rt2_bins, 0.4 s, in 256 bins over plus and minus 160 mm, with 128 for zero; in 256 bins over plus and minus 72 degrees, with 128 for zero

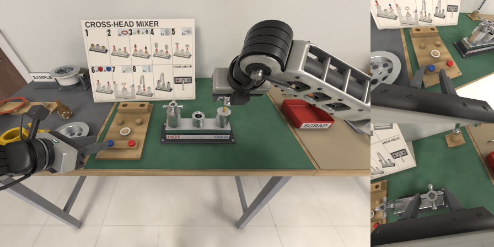R 485 -123 146, 60 -1 -80, -2 -100 0, 57. L 406 235 55, 70 -39 -59, -49 -87 -1, 36. Base. Head -1 44. Camera 122 -2 398, 72 -1 -69, -2 -100 0

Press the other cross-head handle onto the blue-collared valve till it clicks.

0 128 128 120 128 128 128 145 128 128 128 128 128 128 172 128 128 128 128 128
